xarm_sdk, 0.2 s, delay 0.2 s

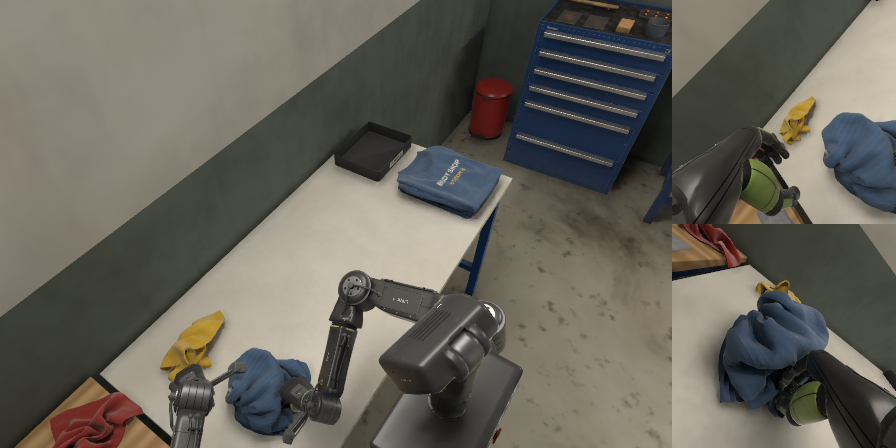R 410 58 19, 15 -3 -99, 98 -14 15, 2, tips 16 43 122, 21 58 125, 3 61 125, -13 56 122, -27 57 109. L 514 212 245, 0 -1 -100, -95 30 0, 41, tips 15 -19 124, 21 -75 125, 4 -75 126, -13 -76 122, -28 -78 110. Base. Camera -52 360 1294, 44 -53 -73, -80 -59 -6
right.set_servo_cartesian([409.7, 58.3, 18.8, 171.4, 0.4, 81.7])
right.set_gripper_position(18)
right.move_thumb(15.9, 42.8, 122.0)
right.move_index(21.3, 58.5, 124.8)
right.move_middle(3.5, 61.1, 124.8)
right.move_ring(-12.6, 55.5, 121.6)
right.move_little(-27.4, 57.4, 109.2)
left.set_servo_cartesian([514.4, 211.8, 244.6, -179.9, -0.4, -107.7])
left.set_gripper_position(359)
left.move_thumb(14.5, -19.2, 124.4)
left.move_index(21.0, -74.7, 125.4)
left.move_middle(4.1, -74.8, 125.7)
left.move_ring(-12.6, -76.0, 122.0)
left.move_little(-28.0, -77.9, 109.7)
base.move(0.0, 0.0, 0.0)

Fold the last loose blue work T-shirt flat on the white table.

right.set_servo_cartesian([403.8, 39.7, 52.6, 172.1, 0.2, 83.3])
right.set_gripper_position(0)
right.move_thumb(16.9, 51.6, 118.8)
right.move_index(20.9, 51.8, 122.7)
right.move_middle(3.8, 56.4, 123.0)
right.move_ring(-12.6, 54.5, 121.6)
right.move_little(-27.4, 56.8, 109.2)
left.set_servo_cartesian([514.6, 212.1, 244.5, -180.0, -0.4, -107.7])
left.set_gripper_position(357)
left.move_thumb(14.6, -19.6, 124.4)
left.move_index(21.0, -74.8, 125.4)
left.move_middle(4.1, -74.3, 125.6)
left.move_ring(-12.6, -75.5, 122.0)
left.move_little(-28.0, -78.1, 109.6)
